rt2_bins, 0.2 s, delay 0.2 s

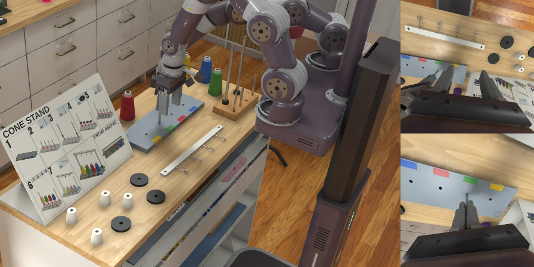R 528 71 76, 8 4 -100, -42 91 0, 7. L 407 208 199, 0 0 -100, 0 100 0, 60. Base. Camera -371 1495 1188, 37 -72 -59, -85 -51 9

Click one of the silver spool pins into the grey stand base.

0 127 128 126 128 128 128 254 128 128 128 128 128 128 93 128 128 128
